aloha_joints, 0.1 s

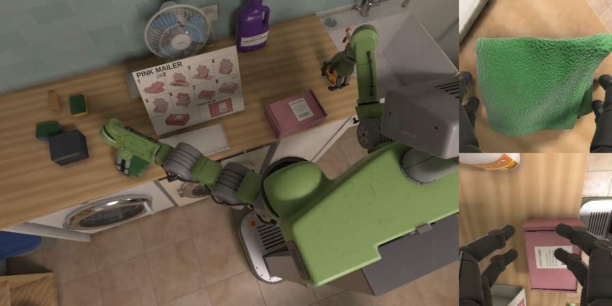R joints 12 -20 96 41 57 -142 -135, 508 -280 1093, 12 0 -99, -99 1 -12, 50, tips 18 -33 147, 18 33 147, -18 33 147, -18 -33 147. L joints 41 49 16 16 30 -97 -62, 525 589 915, 0 0 -100, -64 77 0, 126, tips 18 84 141, 18 -84 140, -18 -83 141, -18 84 140. Torso joints 814. Base. Camera 10 376 2021, 34 -15 -93, -35 -94 2
[0.724, 0.853, 0.284, 0.277, 0.516, -1.693, -1.082, 1.00, 0.018, 0.084, 0.141, 0.018, -0.084, 0.140, -0.018, -0.083, 0.141, -0.018, 0.084, 0.140, 0.209, -0.350, 1.680, 0.711, 0.995, -2.475, -2.362, 0.40, 0.018, -0.033, 0.147, 0.018, 0.033, 0.147, -0.018, 0.033, 0.147, -0.018, -0.033, 0.147, 0.814, 0.000, 0.000, 0.000]

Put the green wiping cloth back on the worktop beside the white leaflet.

[0.724, 0.856, 0.281, 0.275, 0.516, -1.692, -1.082, 1.00, 0.018, 0.073, 0.147, 0.018, -0.072, 0.146, -0.018, -0.070, 0.147, -0.018, 0.073, 0.146, 0.209, -0.350, 1.680, 0.711, 0.995, -2.475, -2.362, 0.40, 0.018, -0.033, 0.146, 0.018, 0.033, 0.147, -0.018, 0.033, 0.147, -0.018, -0.033, 0.147, 0.814, 0.000, 0.000, 0.000]
